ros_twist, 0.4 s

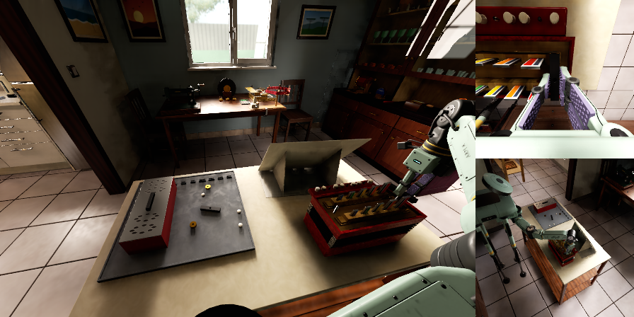R 527 -585 194, 0 0 -100, 6 -100 0, 15. Base. Camera 243 -12 572, 81 -11 -58, -13 -99 0

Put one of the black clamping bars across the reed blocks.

twist: {linear: {x: -0.004, y: 0.001, z: -0.010}, angular: {x: 0.00, y: 0.00, z: 0.00}}
gripper: {position: 0.008}
cmd_vel: {linear: {x: 0.000, y: 0.000}, angular: {z: 0.000}}
